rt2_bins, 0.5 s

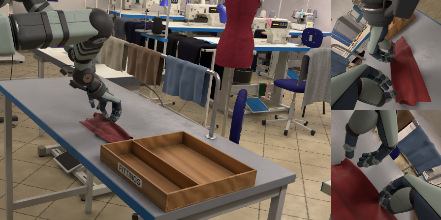R 548 -29 866, 10 0 -100, 99 3 10, 0, tips 13 37 102, 17 48 104, 4 47 105, -11 44 102. L 547 70 883, -1 0 -100, -49 87 0, 11, tips 13 -28 104, 18 -51 105, 3 -51 105, -10 -51 102. Base. Camera -175 -1245 1354, 59 75 -30, 80 -60 9

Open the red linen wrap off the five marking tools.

0 132 128 124 129 137 137 255 128 128 128 128 128 128 128 128 128 128 128 128 128 119 124 119 124 128 236 128 126 128 128 129 128 128 129 128 128 129 128 128 128 128
